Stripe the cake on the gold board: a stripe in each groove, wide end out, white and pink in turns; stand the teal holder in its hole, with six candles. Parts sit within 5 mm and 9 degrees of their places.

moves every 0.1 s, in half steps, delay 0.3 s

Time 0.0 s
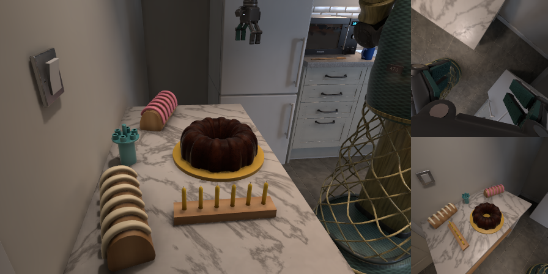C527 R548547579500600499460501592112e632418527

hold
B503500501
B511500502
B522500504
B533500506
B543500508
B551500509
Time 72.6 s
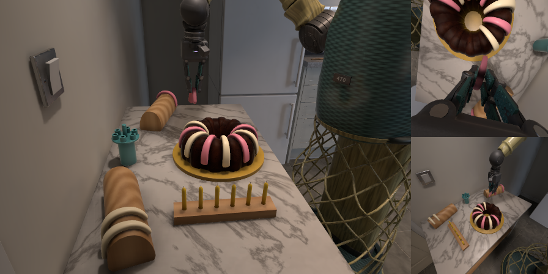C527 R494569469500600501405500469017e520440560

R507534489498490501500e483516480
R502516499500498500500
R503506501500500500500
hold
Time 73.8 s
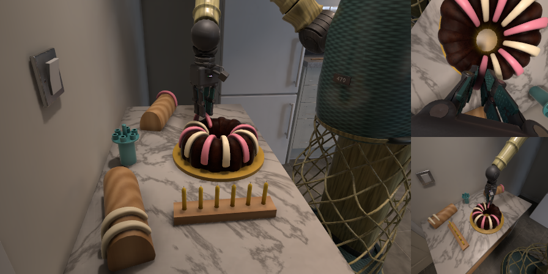C527 R500585459500600500420500440017e512447548

R500504500500500500510
R500500500500500500505
hold
hold
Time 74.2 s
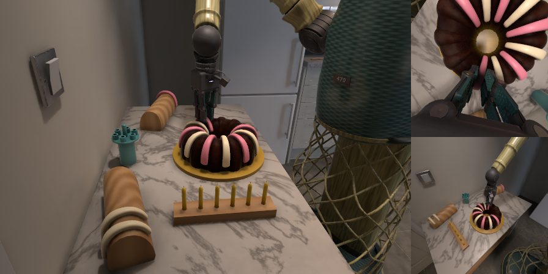C527 R501587459500600500420500440017e511448546

R500498500
R500488500
R501474496500502500500
R496454480500510500500e512486504
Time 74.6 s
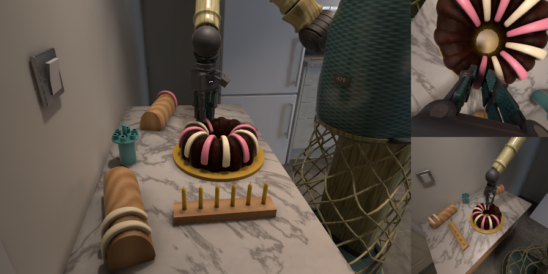C527 R501587459500600500420500440023e511448547

R486442458500520500503e513482487
R474448429500534500500e511480450
R466460406500546500500e508482417
R464472392500552500500e504488399
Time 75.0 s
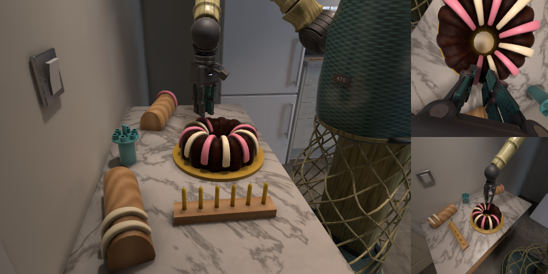C527 R499578455500600500416500446024e514444547

R463480390500554500500e502494394
R461488391498554501500e505500391
R459492391498554501500e506508392
R459494391499554503500e509514394
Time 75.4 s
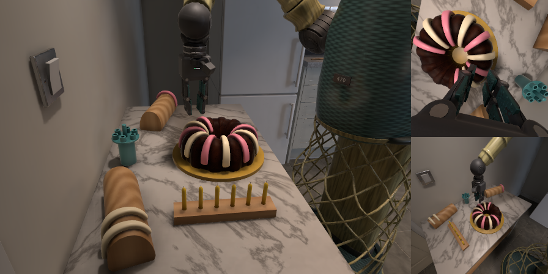C527 R491571432501600501402501482026e515442526

R461498391499554503500e509520394
R461500391498554501500
R459502389498556501500
R459504389499556503500
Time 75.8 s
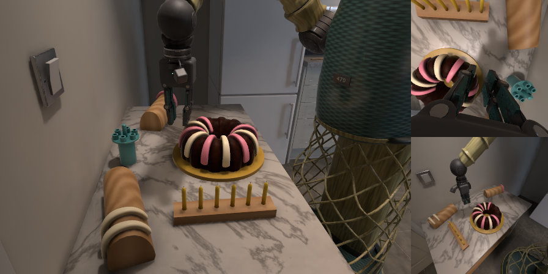C527 R482570409500600501403500523026e516445502

R461506391499554503500
R462510393499554503500e511556401
R460514393497554503500
R458522394497554503500
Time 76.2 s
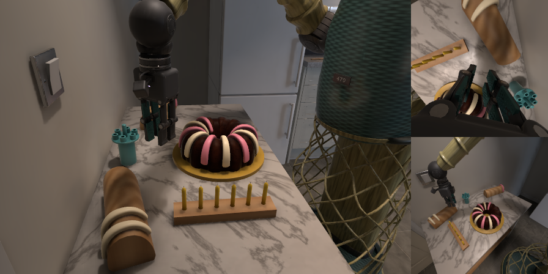C527 R473571384501600501421500561026e519454478

R459528398499552503500
R467538414499542503500
R474548435499532503500
R484544465499518503500
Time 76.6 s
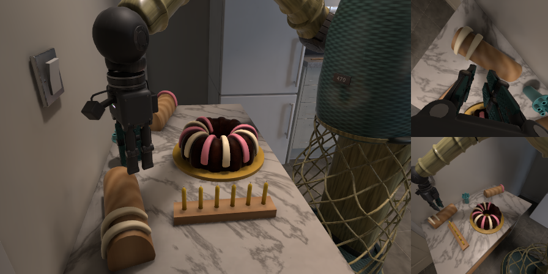C527 R464575361501600500452500587026e522471456

R492532490499506503500
R496514501
hold
hold
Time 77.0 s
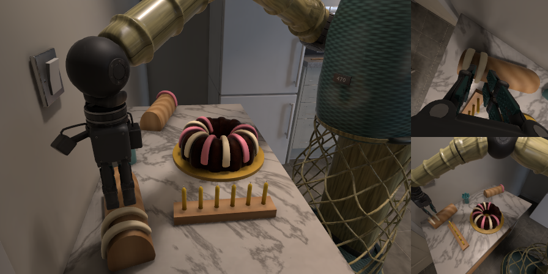C527 R460584351500600500466500594026e523485446

hold
hold
R501500502
R499500503
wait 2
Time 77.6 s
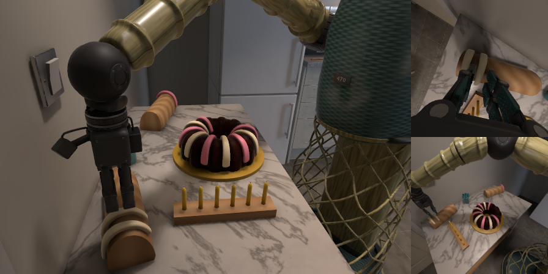C527 R460584352500600500465500594026e523485446

hold
R502512499500502500500
R502526499
R502530499
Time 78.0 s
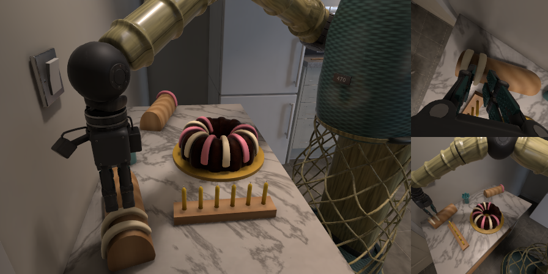C527 R460584352500600500465500594026e522485446

R500524500
R501516502
R501510502500500500488
hold
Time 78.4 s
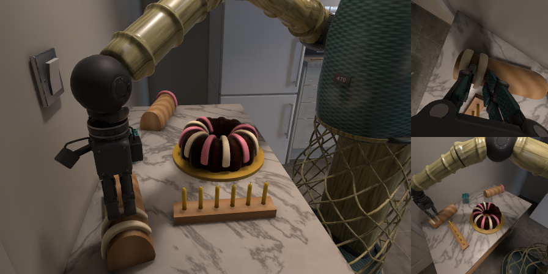C527 R460590352500600500466500594026e522488445

hold
hold
R500498500
R500488500
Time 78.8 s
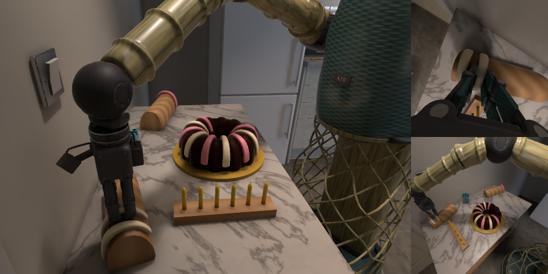C527 R460591352500600500466500594017e522488445

R500470500e499486509
R502442499e502474512
R503416501
R507400515500506500500
R515398531500514500500
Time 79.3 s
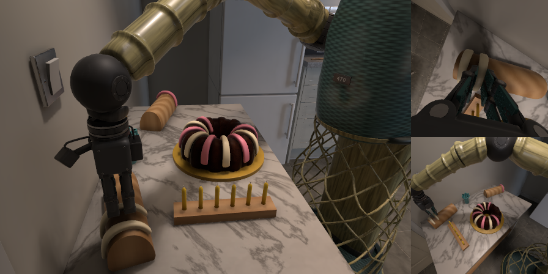C527 R460585352500600500466500594017e522485447

R528422564500528500500
R538450595500542500500
R545474609499550498500e529390573
R548488612501550497500e533404567
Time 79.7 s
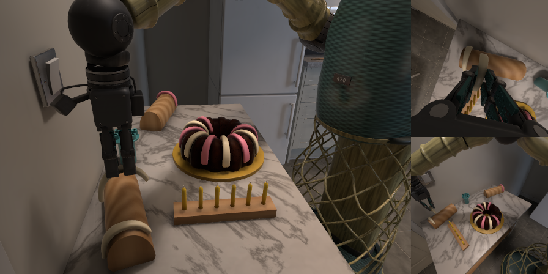C527 R463566357499600500474500596017e525473451

R550498612501550497500e541412558
R548498612501552497500e547420552
R548500612502552499500e550428549
R548500612502552499500e553434544
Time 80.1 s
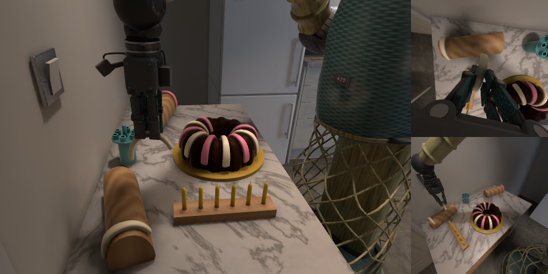C527 R474561383499600499515501599017e535443469

R548502612501552497500
R548502612501552497500
R548502612502552499500
R548502612500550500500
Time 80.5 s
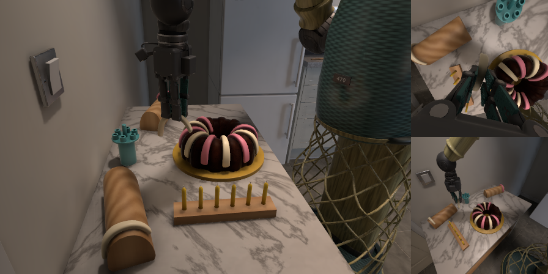C527 R485561408500600499552501586017e546428480

R550504612500550500500e558456533
R548504612502552499500e554462530
R548508611502552499500e553468526
R547512609502550499500e550474523
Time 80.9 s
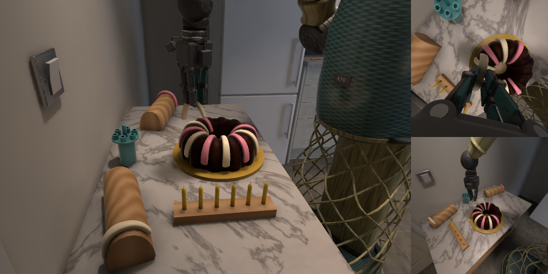C527 R496562432500600499580501560017e560417488

R546520607502550499500e540480518
R544534599502546499500
R527558563502528499500
R510576522500510500500
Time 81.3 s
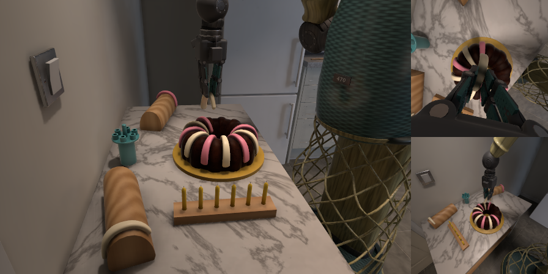C527 R506564456500600499597500524017e570411494

R499566503
R497540499
R502514499
hold
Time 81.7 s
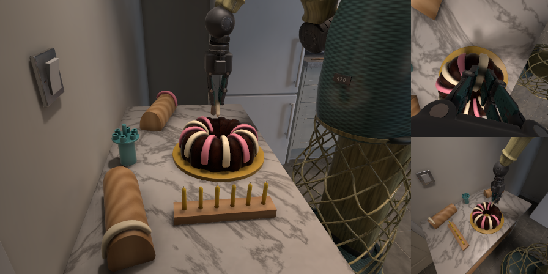C527 R510578465500600500599500512017e563415490

hold
hold
R500500500
hold
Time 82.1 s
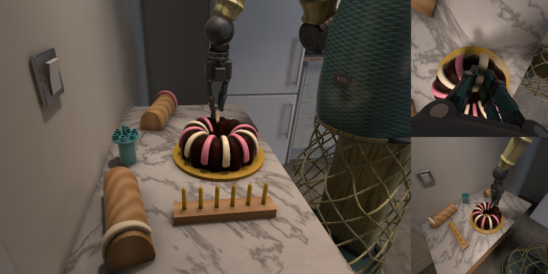C527 R510580465500600500599500512017e561416489

hold
R501500497
hold
hold
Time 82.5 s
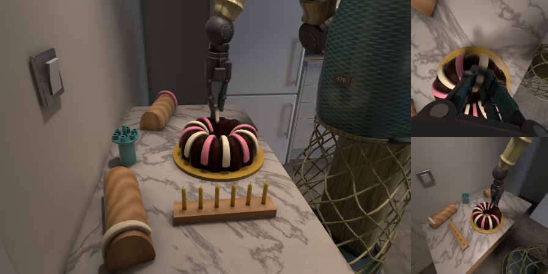C527 R510580465500600500599500512017e561416489

hold
R499510498
R499520496
R498524494
R500522494500498500500
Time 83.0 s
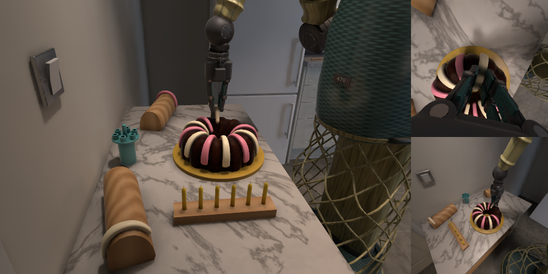C527 R510580464500600500599500512017e561416489

R501516496
R501510497
R502506499
R502504499500500500510
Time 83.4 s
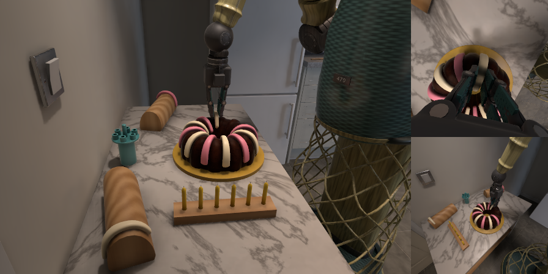C527 R510586463500600500599500512017e557419486

R502502499500500500505
R500498500
R500486500
R499474503
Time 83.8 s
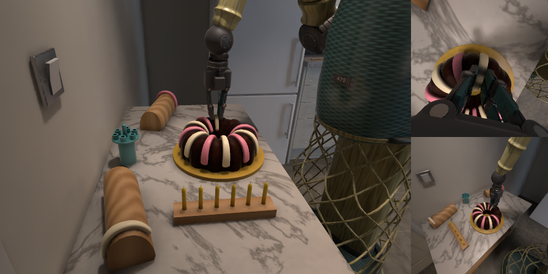C527 R510587463500600500599500513028e556420486

R492458513500494500500
R480448530500484500503e516472554
R459458560502470499500e489480580
R440476585502458499500
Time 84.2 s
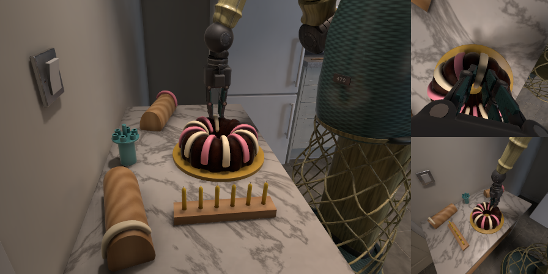C527 R510583464500600500599500513023e560417489

R433490596500454500500
R431494597500452500500
R433496596502452499500
R433496596503452501500e457516603
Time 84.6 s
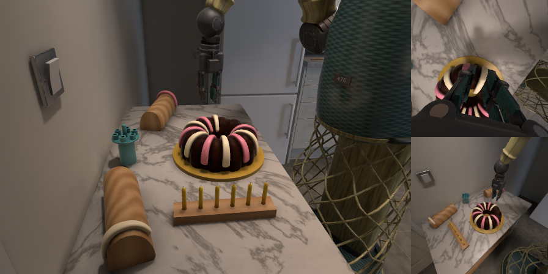C527 R500575478500600500593500538026e554414510

R431498597503452501500e462520608
R432502599503452501500e466524606
R432504599503452501500
R433504596503452501500
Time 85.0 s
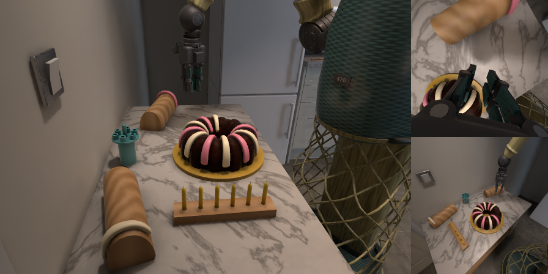C527 R485575499500600499573500568026e544417534

R433508594503452501500e472542606
R434514592501454502500e472548604
R441526583500460500500e471550584
R455534566502468499500e471546558
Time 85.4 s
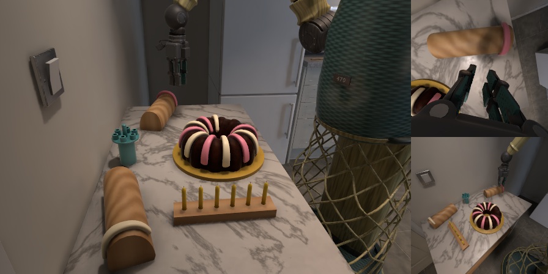C527 R470576521500600500543500590026e538425559

R474534536503480501500e476532529
R491526511e482516504
R498512501501498502500
hold
